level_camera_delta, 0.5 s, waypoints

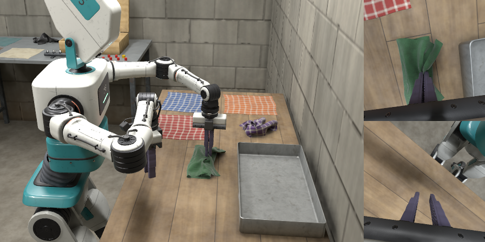R -111 773 1298, 1 100 0, -41 0 91, 30. L 107 833 1545, -1 100 0, 99 1 -14, 2. Base. Camera 876, 0 41 91, 100 0 0

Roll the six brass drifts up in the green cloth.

R499500501 L525490495501500499501 B500500500
